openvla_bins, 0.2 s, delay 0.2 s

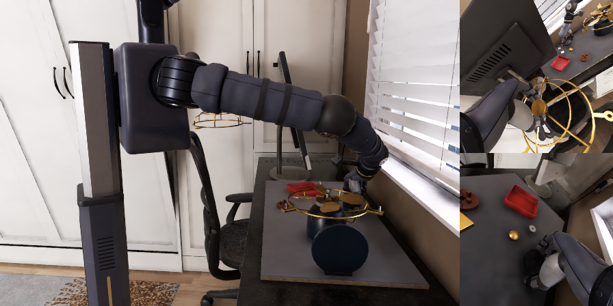R 402 168 1076, 1 97 23, 0 -23 97, 45, tips 15 5 124, 15 88 126, 6 44 74, -10 40 66, -21 39 59. L -52 -184 1351, 2 97 23, -100 0 8, 33, tips 15 -24 124, 23 -71 126, 7 -72 125, -10 -43 56, -22 -42 51. Base. Camera 454, -2 -97 -23

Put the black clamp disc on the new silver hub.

128 128 128 128 128 128 89 129 129 128 129 127 128 129 128 127 128 128 127 128 128 127 128 128 128 128 128 128 48 128 128 128 128 128 128 128 128 128 128 128 128 128 128 128 128 128 128
